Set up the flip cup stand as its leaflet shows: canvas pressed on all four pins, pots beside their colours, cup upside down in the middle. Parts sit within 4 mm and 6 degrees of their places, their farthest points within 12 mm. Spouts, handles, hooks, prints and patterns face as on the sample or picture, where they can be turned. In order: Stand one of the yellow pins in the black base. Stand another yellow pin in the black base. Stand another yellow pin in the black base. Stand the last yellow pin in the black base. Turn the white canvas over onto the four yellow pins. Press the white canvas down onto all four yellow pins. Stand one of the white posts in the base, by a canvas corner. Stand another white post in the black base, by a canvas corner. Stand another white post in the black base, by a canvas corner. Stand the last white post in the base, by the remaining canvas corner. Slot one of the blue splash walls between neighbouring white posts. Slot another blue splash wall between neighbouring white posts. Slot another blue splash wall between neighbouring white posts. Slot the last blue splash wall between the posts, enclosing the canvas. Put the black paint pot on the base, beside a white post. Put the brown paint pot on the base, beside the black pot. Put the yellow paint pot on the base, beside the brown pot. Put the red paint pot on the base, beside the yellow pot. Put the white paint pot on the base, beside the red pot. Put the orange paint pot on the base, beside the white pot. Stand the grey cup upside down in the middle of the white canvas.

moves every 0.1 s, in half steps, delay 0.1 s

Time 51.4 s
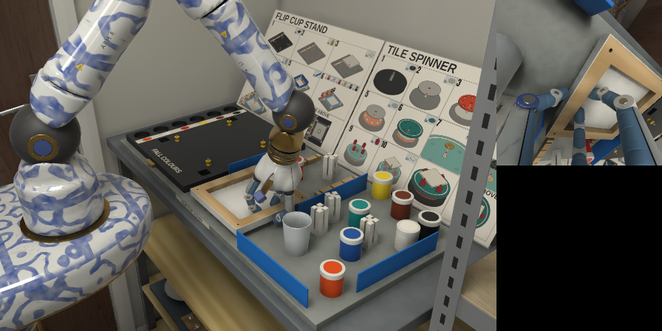C530 R508653468484596523445472579033t500473647i520512647m480512647e464531455

Rt500509497
Rt500510497i492495496m509494496
Rt500509497
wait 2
R500492500497500497500
R500482500489500493500
R498470501482500490500
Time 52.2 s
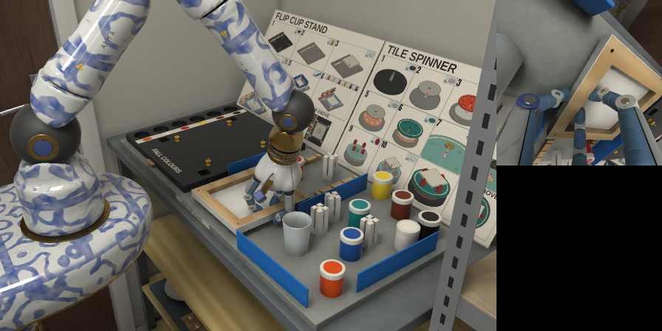C530 R508652468485597522445474579030t500475646i518512645m482512645e464530456

R497462503477500484500
R496452507474500481500
R496446509470500479500
R493448513468500478500
R488452516470500481500
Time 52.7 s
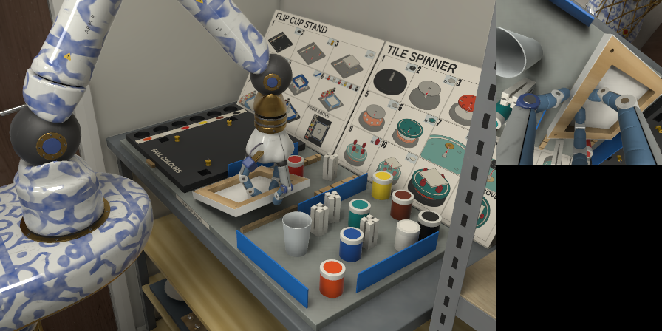C530 R507641469501600500443501582029t500476646i518512645m482512645e448522463

R487454520470500481500
R485456521468500480500
R482458525468500480500
R481460526468500480500
R481464528468500480500
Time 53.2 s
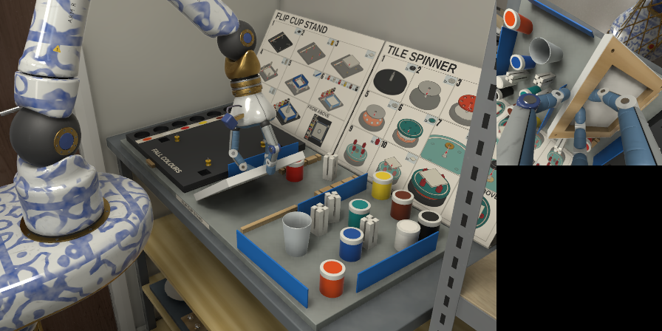C530 R504629474520594471447535577029t500476646i518512645m482512645e433518469

R478468532468500478500
R476472533468500478500e467514546
R475470535468500478500
R478456534468500480500
R481442528470498481500
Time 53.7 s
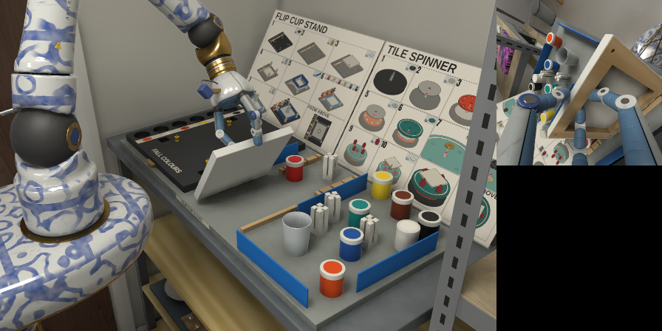C530 R498619482538575446458566562029t500476646i518512645m482512645e423521479

R483434529472494479500
R483438531474488481500
R479460538477480484500
R477484544481474485500
R474498549485470486500
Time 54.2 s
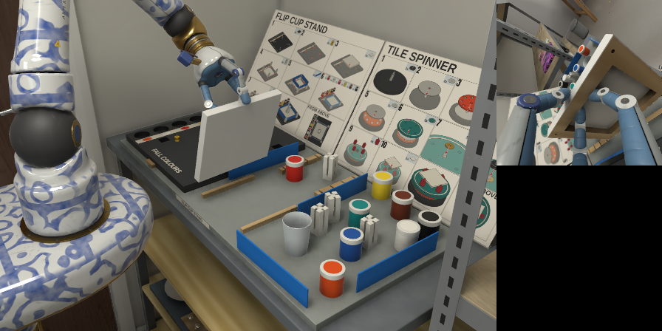C530 R493603491556551434468586539029t500476646i518512645m482512645e416522484

R471500555487468487500
R468500558489466487500
R467502562491466486500e461512518
R467502562491466486500
R465502560491466486500
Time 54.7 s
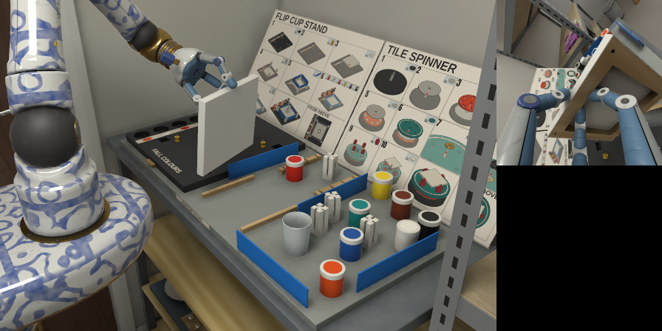C530 R486603507580534450471594519029t500476646i518512645m482512645e406524488

R466504558493466486500
R466504558495466486500t500504499i497497499m504496498
R466504558497466487500
R468506556497466487500
R469510554497464487500
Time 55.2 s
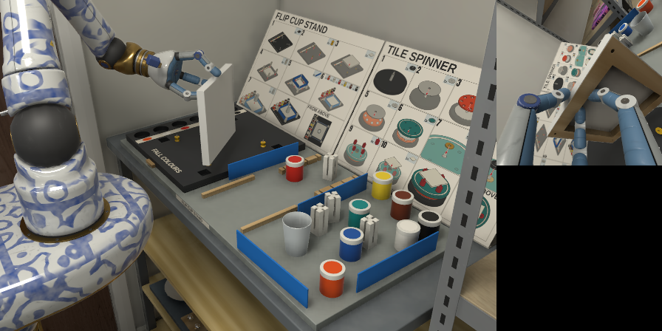C530 R476603524595520477481598505029t500476646i518512645m482512645e398528491

R469516552499464487500
R471522553501464488500
R472526551500464490500e464528520
R475528545500464490500
R477530538502464490500
